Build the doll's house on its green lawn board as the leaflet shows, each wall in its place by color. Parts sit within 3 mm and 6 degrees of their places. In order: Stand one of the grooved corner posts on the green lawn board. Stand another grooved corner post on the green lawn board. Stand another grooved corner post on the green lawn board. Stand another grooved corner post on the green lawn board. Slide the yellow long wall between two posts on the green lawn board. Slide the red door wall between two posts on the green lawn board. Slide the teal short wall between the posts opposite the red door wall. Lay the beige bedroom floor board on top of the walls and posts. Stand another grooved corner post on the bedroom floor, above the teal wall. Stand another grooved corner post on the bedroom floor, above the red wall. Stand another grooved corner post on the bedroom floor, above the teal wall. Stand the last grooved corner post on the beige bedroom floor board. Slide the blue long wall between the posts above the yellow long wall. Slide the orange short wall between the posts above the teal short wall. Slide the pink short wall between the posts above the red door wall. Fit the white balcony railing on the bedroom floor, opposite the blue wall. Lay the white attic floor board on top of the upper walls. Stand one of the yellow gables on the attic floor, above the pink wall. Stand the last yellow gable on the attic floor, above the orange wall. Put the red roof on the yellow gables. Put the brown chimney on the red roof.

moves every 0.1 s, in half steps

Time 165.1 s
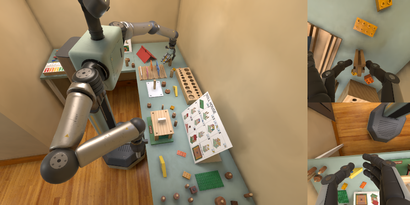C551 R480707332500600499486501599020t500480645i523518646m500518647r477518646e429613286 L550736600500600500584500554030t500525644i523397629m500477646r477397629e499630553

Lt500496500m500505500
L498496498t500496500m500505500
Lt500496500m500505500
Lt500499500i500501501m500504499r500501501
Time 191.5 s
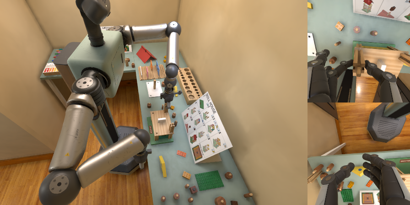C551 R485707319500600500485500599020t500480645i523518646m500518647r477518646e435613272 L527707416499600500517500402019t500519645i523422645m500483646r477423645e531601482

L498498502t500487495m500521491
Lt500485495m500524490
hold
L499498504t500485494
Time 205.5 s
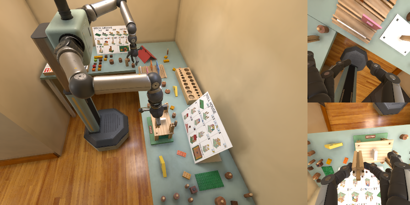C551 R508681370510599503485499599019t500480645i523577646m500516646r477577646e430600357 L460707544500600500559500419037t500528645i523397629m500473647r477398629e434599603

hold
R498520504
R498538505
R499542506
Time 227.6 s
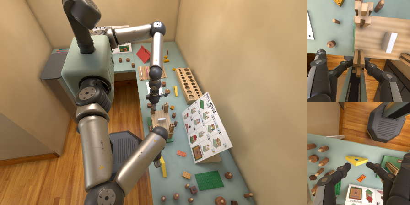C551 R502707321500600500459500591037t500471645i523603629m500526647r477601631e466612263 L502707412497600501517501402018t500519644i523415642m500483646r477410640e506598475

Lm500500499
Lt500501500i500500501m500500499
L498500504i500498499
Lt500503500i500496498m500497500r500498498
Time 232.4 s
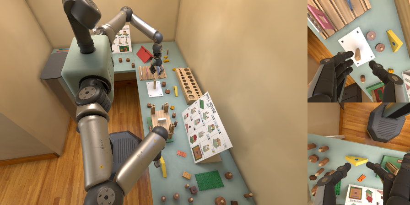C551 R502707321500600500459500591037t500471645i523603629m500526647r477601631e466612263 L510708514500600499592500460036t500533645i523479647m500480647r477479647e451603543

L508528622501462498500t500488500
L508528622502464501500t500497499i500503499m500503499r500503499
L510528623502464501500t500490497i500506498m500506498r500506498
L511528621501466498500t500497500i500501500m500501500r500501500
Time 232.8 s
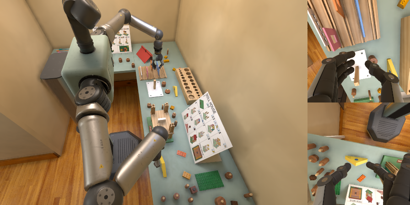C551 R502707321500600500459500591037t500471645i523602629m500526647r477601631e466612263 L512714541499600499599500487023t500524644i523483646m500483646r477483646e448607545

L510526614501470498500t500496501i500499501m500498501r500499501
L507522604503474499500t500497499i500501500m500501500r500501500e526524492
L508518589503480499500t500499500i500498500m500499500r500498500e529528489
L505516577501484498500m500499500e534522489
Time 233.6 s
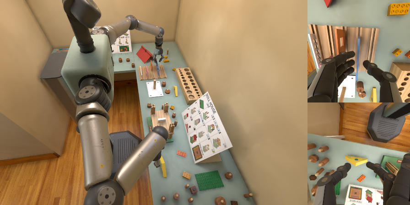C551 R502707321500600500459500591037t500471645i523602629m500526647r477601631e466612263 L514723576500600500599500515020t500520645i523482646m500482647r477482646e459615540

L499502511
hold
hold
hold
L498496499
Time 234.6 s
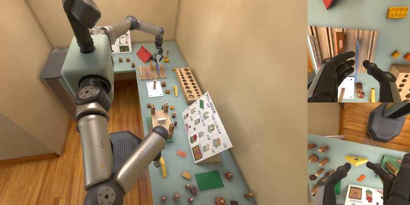C551 R502707321500600500459500591037t500471645i523602629m500526647r477601631e466612263 L514723578501600500599500516020t500520645i523482646m500482647r477482646e459616540

L496518498500498500500
L495538498
L495542498499498502500
L495534498
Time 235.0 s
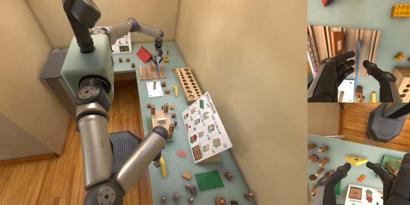C551 R502707321500600500459500591037t500471645i523602629m500526647r477601631e466612263 L514729578500600500599500517020t500520645i523482646m500482647r477482646e461620539

L495524496
L495514498
hold
hold
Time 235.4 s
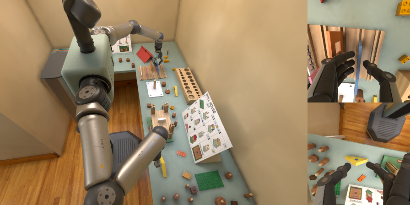C551 R502707321500600500459500591037t500471645i523602629m500526647r477601631e466612263 L513733577499600499599501517020t500520645i523482646m500482647r477482646e462622538

hold
L498498504t500498500i500501500m500502500r500501500
L497498507t500495500i500505500m500505500r500504500
Lt500495500
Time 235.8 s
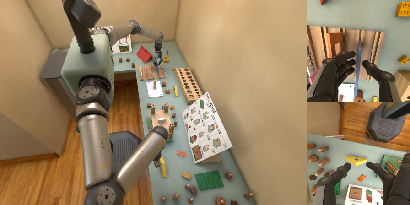C551 R502707321500600500459500591037t500471645i523602629m500526647r477601631e466612263 L513733578500600499599501517016t500518645i523483646m500484647r477483646e462623538

Lt500495500i500505500m500505500r500505500
Lt500495500i500505500m500505500r500505500
L498498499t500495500i500505500m500505500r500505500
Lt500495500i500505500m500505500r500505500
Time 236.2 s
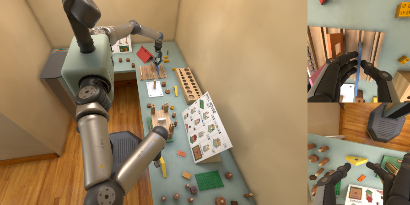C551 R502707321500600500459500591037t500471645i523602629m500526647r477601631e466612263 L513733579500600500599500517004t500512645i523490647m500490647r477489647e462623537

Lt500497500i500505500m500503500r500505500
Lt500500499i500501500m500500499r500505500
Lt500489495i500504498m500506497r500504498
Lt500479489i500509495m500511495r500508495
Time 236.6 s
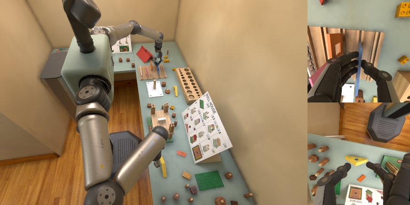C551 R502707321500600500459500591037t500471645i523602629m500526647r477601631e466612263 L513733579500600500599501517002t500511645i523492647m500492646r477492647e463623537

L499494497t500472484i500513494m500514494r500512494
L498466495i500513494m500514494r500513494
L499438488t500475485
L500430456
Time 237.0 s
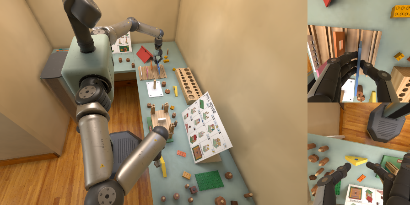C551 R502707321500600500459500591037t500471645i523602629m500526647r477601631e466612263 L513725577500600500599500517000t500509644i523492646m500492646r477491646e459618540

L503438420502500501500
L506446400
L508454390
L507458387499500502500
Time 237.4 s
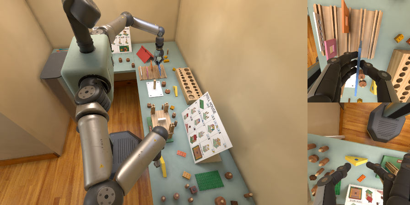C551 R502707321500600500459500591037t500471645i523602629m500526647r477601631e466612263 L515715558500600501599500517000t500509644i523492646m500492646r477491646e451611544

Re504502502 L509458388e505480498
L508458390
L506458391498500504500
L506458391
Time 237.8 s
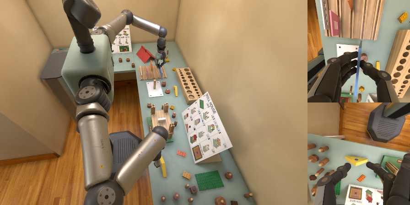C551 R502707321500600500459500591037t500471645i523602629m500526647r477601631e466612263 L518705530498600501599502517000t500509644i523492646m500492646r477491646e452607543

L508458390e536474483
L507458389e547462475
L506456391e552452469
L507458389498500504500e555456466
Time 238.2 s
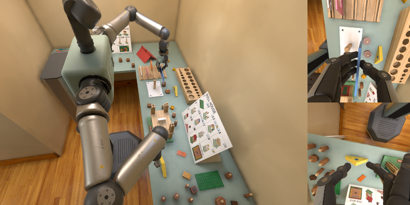C551 R502707321500600500459500591037t500471645i523602629m500526647r477601631e466612263 L520696506498600501599502517000t500509644i523492646m500492646r477491646e461599539

L506460391e558456458
L508458391t500476486r500514493e559456452
L508458391e555460451
L506460391497500503500e556454440
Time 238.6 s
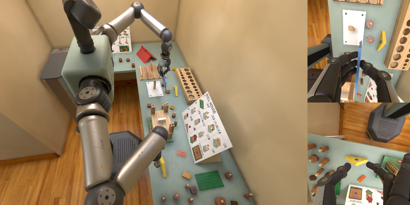C551 R502707321500600500459500591037t500471645i523603629m500526647r477601631e466612263 L523688482496600500598504517000t500509644i523492646m500492646r477491646e473590529

L506458391e557456433
L508458391499500502500e555468433
L508460391e552466425
L507458393499500502500e544456417
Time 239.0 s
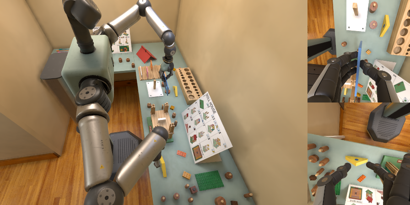C551 R502707321500600500459500591037t500471645i523602629m500526647r477601631e466612263 L525679457495600500598505517000t500509644i523492646m500492646r477491646e484581514

L507458393e541462415
L507458393e540478417
L509458392499498502500e536482415
L507460393e526466404
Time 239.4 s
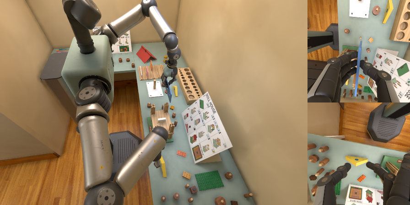C551 R502707321500600500459500591037t500471645i523602629m500526647r477601631e466612263 L527671436493600500598507518000t500509644i523492646m500492646r477491646e493574495

L506462395e516462402
L508466396i500514493e514476405
L507476402e516494413
L505500421497500501500e518510427
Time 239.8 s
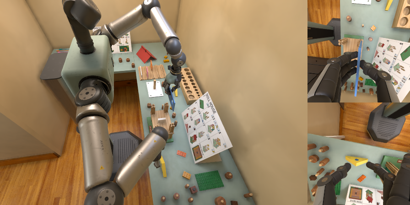C551 R502708321500600500459500591037t500471645i523602629m500526647r477601631e466612263 L529664413493600500598507518000t500509644i523492646m500492646r477491646e496569474

L504526438
L501542463
L499544484
L498534495
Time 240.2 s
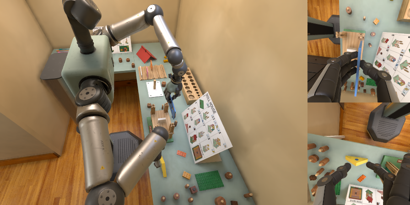C551 R502708321500600500459500591037t500471645i523602629m500526647r477601631e467612263 L530672403492600499598508518000t500509644i523492646m500492646r477491646e500574465

L497522501
hold
hold
L497498501
hold
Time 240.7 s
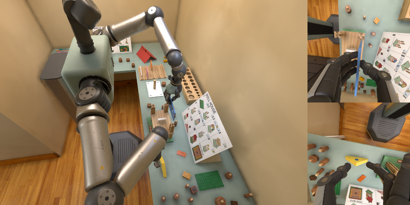C551 R502707321500600500459500591037t500471645i523603629m500526647r477601631e466612263 L530675403492600499598508518000t500509644i523492646m500492646r477491646e501576465

hold
hold
L497500503
L498500505t500477487r500515493
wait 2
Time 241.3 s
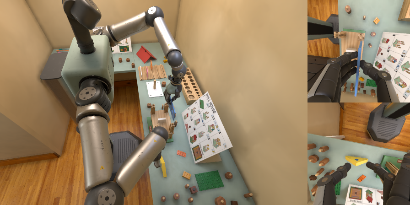C551 R502707321500600500459500591037t500471645i523602629m500526647r477601631e466612263 L530675403492600499598508518000t500509644i523492646m500492646r477491646e501576466

hold
L495512502497502501500
L492524503495502502500
L493526506
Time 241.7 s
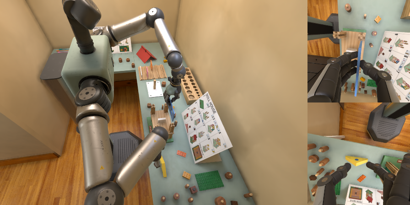C551 R502707321500600500459500591037t500471645i523602629m500526647r477601631e466612263 L530679403491600497598509517000t500509644i523492646m500492646r477491646e502578467

L495520506
L494512504498500499500
L496506500
hold
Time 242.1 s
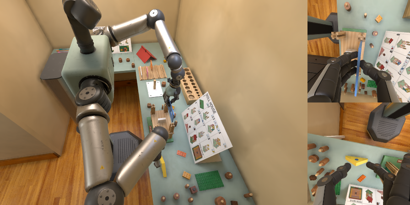C551 R502707321500600500459500591037t500471645i523602629m500526647r477601631e466612263 L529681404492600496598509517000t500509644i523492646m500492646r477491646e502580468

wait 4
L497498503
hold
hold
hold
L498502499500502500500
L496504498502502501500
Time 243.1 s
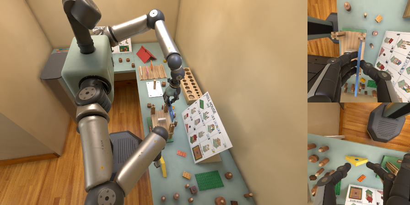C551 R502707321500600500459500591037t500471645i523602629m500526647r477601631e466612263 L529682403492600496598509516000t500509644i523492646m500492646r477491646e503581468

L496506498
L497508501
L498508504
L498508504
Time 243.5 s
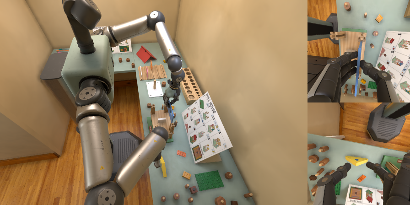C551 R502707321500600500459500591037t500471645i523602629m500526647r477601631e466612263 L529684403491600497598509516000t500509644i523492646m500492646r477491646e503582467

L497508501
L497506501
hold
hold
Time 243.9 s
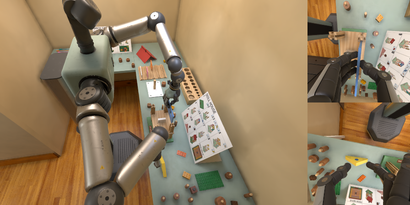C551 R502707321500600500459500591037t500471645i523603629m500526647r477601631e466612263 L529685403491600497598509516000t500509644i523492646m500492646r477491646e503583466

hold
L497516503
L497534503
L497548503
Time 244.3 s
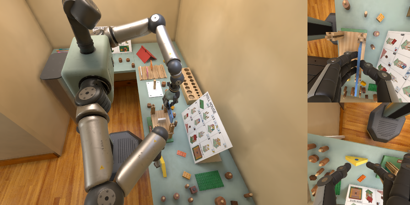C551 R502707321500600500459500591037t500471645i523603629m500526647r477601631e466612263 L529689403491600497598509516000t500509644i523492646m500492646r477492646e504585466

L499552502
L497552501
L497544501e506524487
L497536501
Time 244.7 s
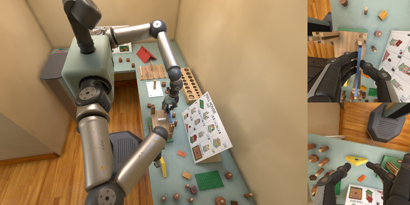C551 R502707321500600500459500591037t500471645i523602629m500526647r477601631e466612263 L529702403491600497598509516000t500509644i523492646m500492646r477491646e506592464

L497526503
L497512503
hold
L497498501
Lt500478488i500515493r500516492
hold
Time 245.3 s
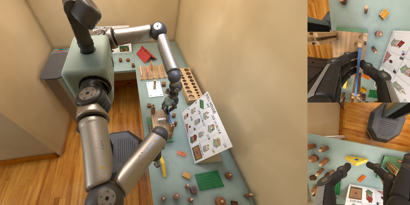C551 R502707321500600500459500591037t500471645i523602629m500526647r477601631e466612263 L529704403491600497598509516000t500509644i523492646m500492646r477492646e506594464

hold
L497500501
L497504501
L497508501
L497506501
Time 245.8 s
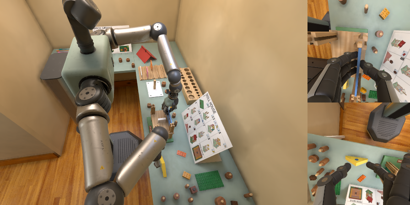C551 R502707321500600500459500591037t500471645i523603629m500526647r477601631e466612263 L529705403491600497598509516000t500509644i523492646m500492646r477492646e507595463

L497504501
L497504501
L497498501
hold
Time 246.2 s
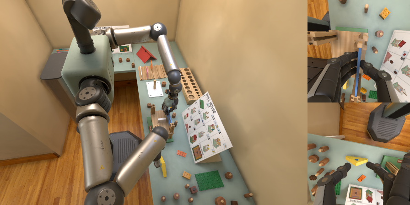C551 R502707321500600500459500591037t500471645i523602629m500526647r477601631e466612263 L529706403491600497598509516000t500509644i523492646m500492646r477492646e507595463

hold
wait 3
Lt500481490i500513494m500512495r500513493
Lt500492497i500506498m500505498r500506498
L498498504t500501500i500499500m500499500r500499500
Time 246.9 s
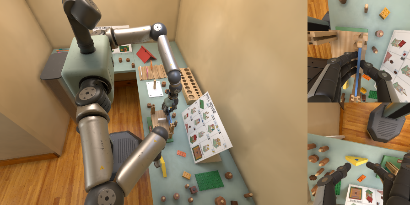C551 R502707321500600500459500591037t500471645i523602629m500526647r477601631e466612263 L529706403491600497598509516001t500510645i523491646m500491646r477491646e507595463

hold
Lm500499500r500499500
Lt500500499i500499500
Lt500502500i500498500m500498500r500498500
Lt500506500i500494500m500494500r500494500
Lt500509500i500493500m500492500r500492500
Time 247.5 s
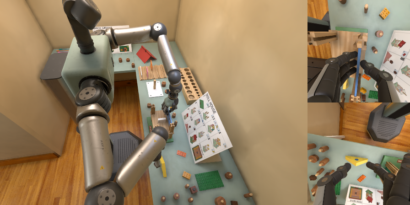C551 R502707321500600500459500591037t500471645i523602629m500526647r477601631e466612263 L529706403491600497598509516008t500513645i523488647m500488647r477488647e507595463

Lt500507500m500494500r500494500
Lt500504500r500497500
Lt500501500
L497496501
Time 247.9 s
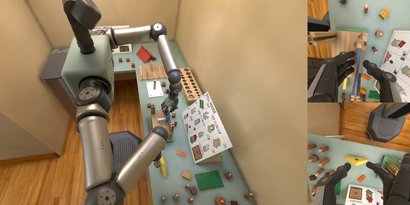C551 R502707321500600500459500591037t500471645i523602629m500526647r477601631e466612263 L529706403491600497598509516020t500520645i523483647m500482647r477482647e507595463

L497474503
L496446505
L494426524500492500500
L488418550501480498500
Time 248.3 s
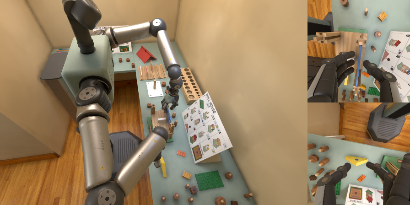C551 R502708321500600500459500591037t500471645i523602629m500526647r477601631e466612263 L529696405491600497598509519020t500520645i523482647m500482647r477482647e505589467

L484446583503468499500
L482484608504458502500e479488594
L478510620504450502500
L478520622504446500500
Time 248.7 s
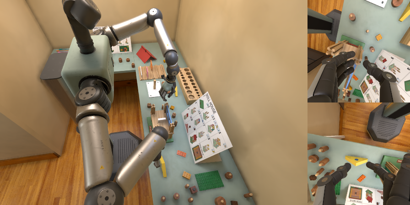C551 R502707321500600500459500591037t500471645i523602629m500526647r477601631e466612263 L526690423493600497590508542020t500520645i523482647m500482647r477482647e500585488

L478524622504444500500
L477522617504442500500e459518591
L478522615506440501500e455516585
L479522614506438501500e450518581
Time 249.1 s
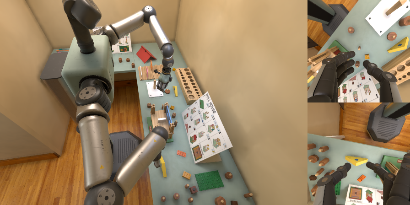C551 R502707321500600500459500591037t500471645i523602629m500526647r477601631e466612263 L521695452494600497559506580020t500520645i523482647m500482647r477482647e491589509

L480522612504438500500e445522578
L482522608505440498500e444520571
L480522607505440498500e439518567
L481520604503440499500
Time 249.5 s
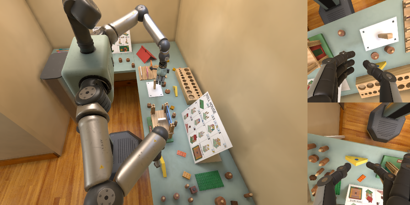C551 R502707321500600500459500591037t500471645i523602629m500526647r477601631e466612263 L517701475495600499517502598020t500520645i523482647m500482647r477482647e478594526

L481520605503438499500
L481520604504440500500
L482520602504440500500
L482520602503440499500e442516535
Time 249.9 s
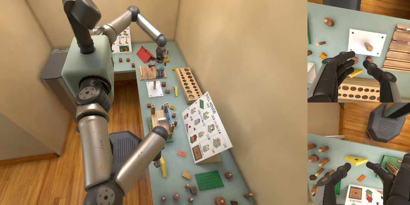C551 R502707321500600500459500591037t500471645i523602629m500526647r477601631e466613263 L513705496496600499477500597020t500520645i523482647m500482647r477482647e463599537

L481520604503440497500
L481520604503440497500
L481522605503440499500
L482520606503440499500e451530520
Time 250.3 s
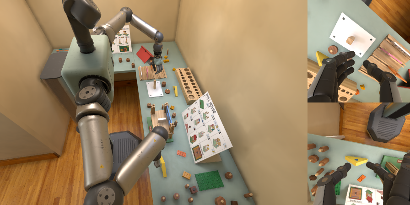C551 R502707321500600500459500591037t500471645i523602629m500526647r477601631e466612263 L509710521497600499431499573020t500520645i523482647m500482647r477482647e450604544

L483522611503440499500e458526516
L480524612503440499500
L480522616503440497500
L480522616503444497500
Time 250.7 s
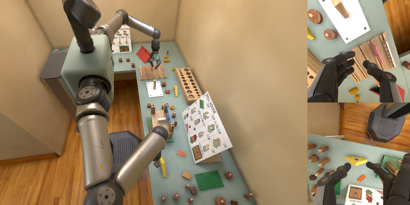C551 R502707321500600500459500591037t500471645i523602629m500526647r477601631e466612263 L505716546498600500406498534020t500520645i523482647m500482647r477482647e441609547

L481522610501450498500
L484520598501456498500
L484516587503462499500
L488514576503468499500
